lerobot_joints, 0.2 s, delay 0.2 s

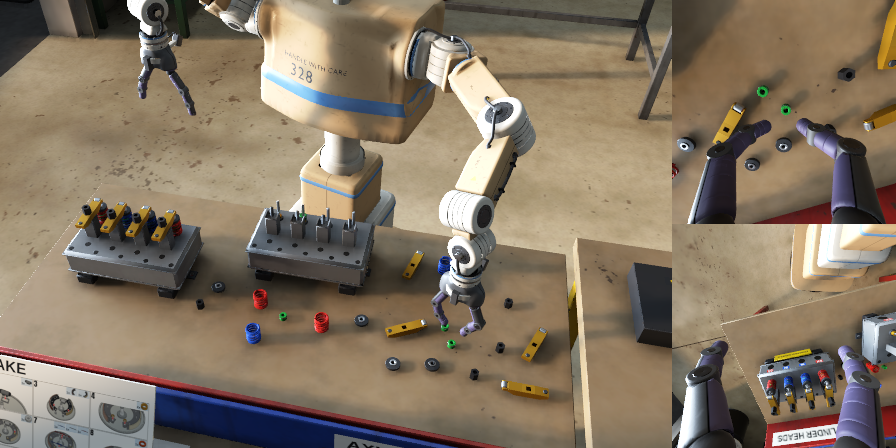R joints 143 43 -116 119 -84 37 69, 324 -305 299, 0 0 -100, 0 100 0, 126, tips 0 -74 146, 0 74 147. L joints 101 46 -126 61 -67 20 8, 441 497 69, 0 -1 -100, 14 99 -1, 29, tips 0 23 146, 0 -23 146. Torso joints 504. Base. Camera 1304 674 1142, -65 -34 -68, -47 88 1
{"right_j1.pos": 143.3, "right_j2.pos": 43.1, "right_j3.pos": -116.1, "right_j4.pos": 118.5, "right_j5.pos": -83.7, "right_j6.pos": 37.4, "right_j7.pos": 68.8, "right_grip.pos": 100, "right_thumb_x.pos": 0.0, "right_thumb_y.pos": -74.4, "right_thumb_z.pos": 146.1, "right_index_x.pos": 0.0, "right_index_y.pos": 73.7, "right_index_z.pos": 146.7, "left_j1.pos": 100.8, "left_j2.pos": 46.3, "left_j3.pos": -126.3, "left_j4.pos": 60.8, "left_j5.pos": -66.9, "left_j6.pos": 20.0, "left_j7.pos": 8.4, "left_grip.pos": 23, "left_thumb_x.pos": 0.0, "left_thumb_y.pos": 23.0, "left_thumb_z.pos": 145.7, "left_index_x.pos": 0.0, "left_index_y.pos": -22.6, "left_index_z.pos": 146.1, "t1.pos": 503.8, "forward.pos": 0.0, "left.pos": 0.0, "turn_left.pos": 0.0}

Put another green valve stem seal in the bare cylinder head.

{"right_j1.pos": 143.3, "right_j2.pos": 43.0, "right_j3.pos": -116.1, "right_j4.pos": 118.5, "right_j5.pos": -83.7, "right_j6.pos": 37.4, "right_j7.pos": 68.8, "right_grip.pos": 100, "right_thumb_x.pos": 0.0, "right_thumb_y.pos": -74.4, "right_thumb_z.pos": 146.1, "right_index_x.pos": 0.0, "right_index_y.pos": 73.6, "right_index_z.pos": 146.8, "left_j1.pos": 99.6, "left_j2.pos": 46.3, "left_j3.pos": -126.0, "left_j4.pos": 59.5, "left_j5.pos": -66.3, "left_j6.pos": 19.8, "left_j7.pos": 7.5, "left_grip.pos": 23, "left_thumb_x.pos": 0.0, "left_thumb_y.pos": 23.2, "left_thumb_z.pos": 146.3, "left_index_x.pos": 0.0, "left_index_y.pos": -22.5, "left_index_z.pos": 146.1, "t1.pos": 504.2, "forward.pos": 0.0, "left.pos": -0.1, "turn_left.pos": 0.0}
